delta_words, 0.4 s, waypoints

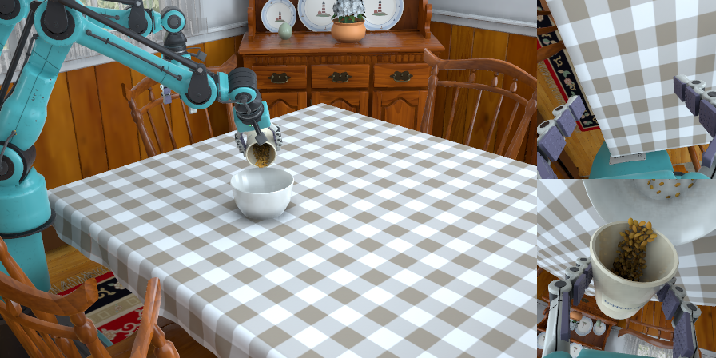R -35 629 1591, 14 82 56, -99 17 0, 74. L -273 589 1815, 0 100 0, 67 0 -75, 116. Camera 775, -1 41 91, 100 3 0

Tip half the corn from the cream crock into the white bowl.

R up 4 near 4 tipaway 6 close 10 L right 0 tipaway 0
